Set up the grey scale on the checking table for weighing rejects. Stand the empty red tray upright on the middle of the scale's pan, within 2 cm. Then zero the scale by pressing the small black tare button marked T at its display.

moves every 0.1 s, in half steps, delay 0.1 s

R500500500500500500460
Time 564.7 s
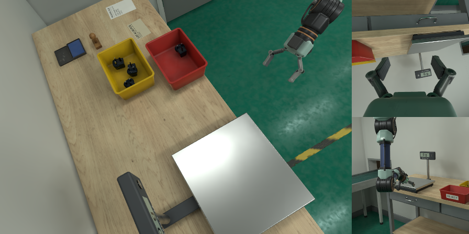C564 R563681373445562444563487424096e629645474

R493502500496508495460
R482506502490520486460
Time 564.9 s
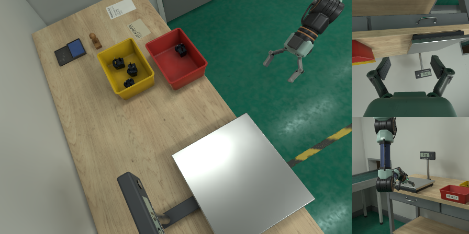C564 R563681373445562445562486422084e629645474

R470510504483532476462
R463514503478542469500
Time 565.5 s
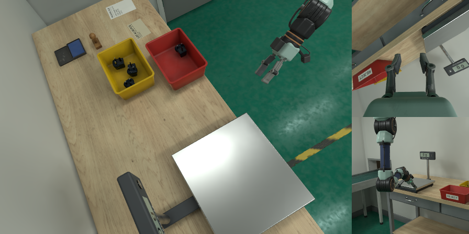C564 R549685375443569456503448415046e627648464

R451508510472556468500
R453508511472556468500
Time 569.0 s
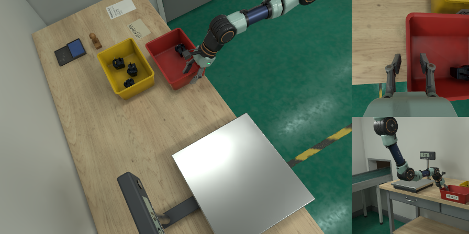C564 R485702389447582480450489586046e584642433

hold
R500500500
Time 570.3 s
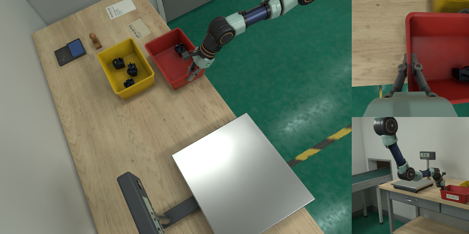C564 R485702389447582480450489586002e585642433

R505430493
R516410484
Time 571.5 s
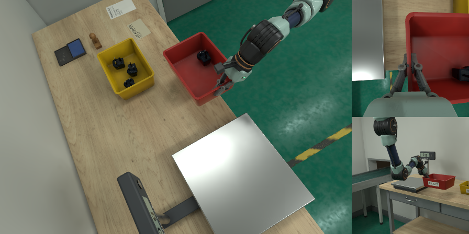C564 R515679353447582480450488586002e595643421

R568496411
R567496413
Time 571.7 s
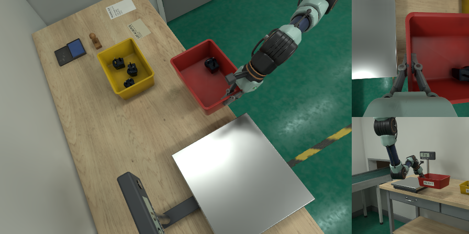C564 R522679343447582480450488586002e596641416

R570498412
R571498411
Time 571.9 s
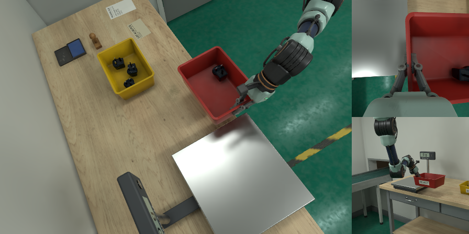C564 R531678331447582480450489586002e597639410

R567498415
R562496419
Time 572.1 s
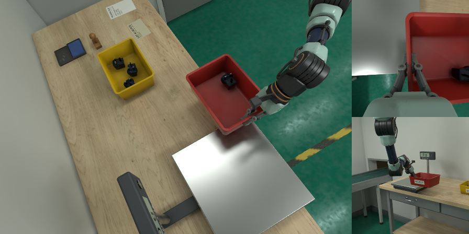C564 R538678322447582480450488586002e598636404

R554496431
R542496444
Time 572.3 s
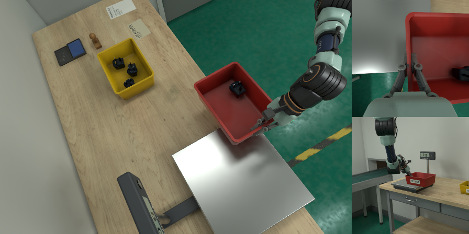C564 R543678316447582480450489586002e600633398

R525498469
R509498487502500501500
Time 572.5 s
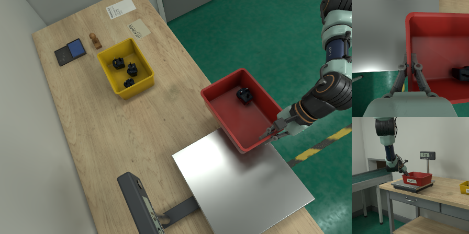C564 R547678310447582480450489586002e600630395

hold
hold
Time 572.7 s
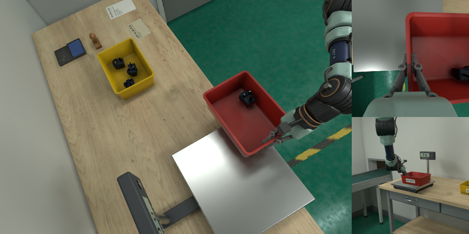C564 R548678310447582480450489586002e600630395

hold
hold
R500498500503500502500 B503503500
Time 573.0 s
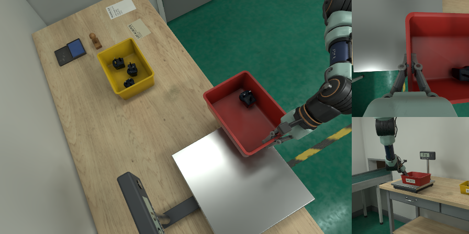C564 R548678310447582480450489586002e600630395

B510512500
R500498497 B519524500
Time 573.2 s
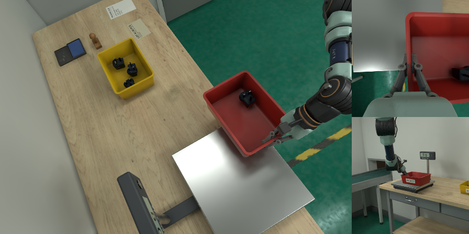C564 R548678309446582480450488586002e600630392

B527534500
B534542499
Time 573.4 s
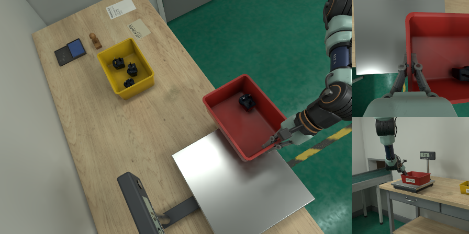C564 R546678301446582480450488586002e599630384

B538547499
B538547500
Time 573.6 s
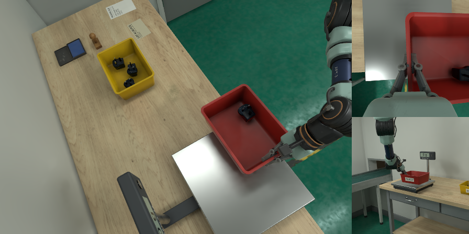C564 R544678286446582480450488586002e597630371

B535544500
B529536500
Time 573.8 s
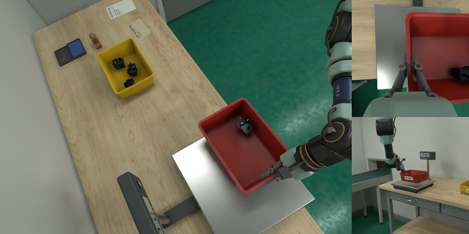C564 R542678277446582480450488586002e595630359

B522527499
R500498503 B513515500
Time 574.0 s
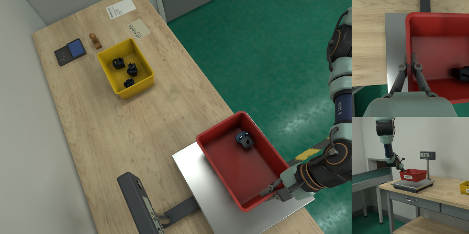C564 R541678267446582480450488586002e593630351

hold
hold
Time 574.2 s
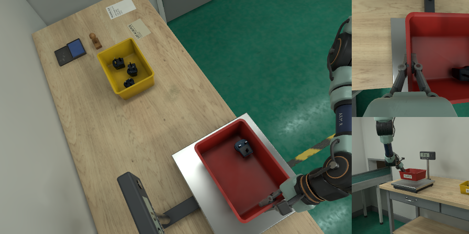C564 R540678264446582480450488586002e593630349

hold
hold
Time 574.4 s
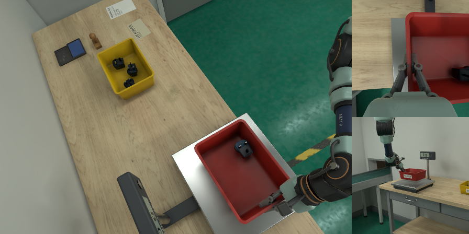C564 R540678265446582480450488586002e593630350

hold
R502516501
